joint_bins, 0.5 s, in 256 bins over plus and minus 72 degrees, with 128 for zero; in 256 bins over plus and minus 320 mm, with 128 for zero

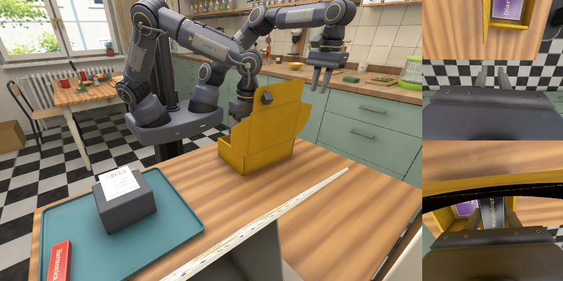R joints -26 50 3 73 -22 68 43, 524 9 108, 1 0 -100, -8 -100 0, 54. L joints 5 40 9 50 -22 92 -93, 590 282 226, -1 -8 -100, -100 8 0, 24. Torso joints 513. Base. Camera 947 -425 419, -72 50 -49, 58 81 -2

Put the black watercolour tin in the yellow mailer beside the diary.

130 134 127 132 127 118 128 107 128 128 128 128 128 128 128 56 128 128 128 128
